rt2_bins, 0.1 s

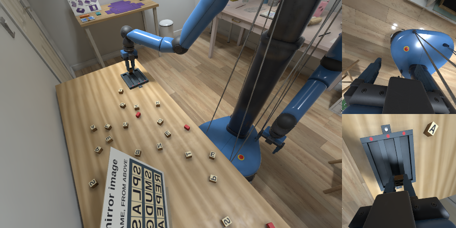R 332 -698 851, 18 -4 -98, 95 -24 19, 25. L 133 211 625, 0 0 -100, -8 -100 0, 94. Base. Camera 777 141 1448, -43 -47 -77, -68 73 -6

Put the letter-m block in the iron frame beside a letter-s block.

0 127 128 126 128 128 127 215 128 128 128 128 128 128 0 128 128 128
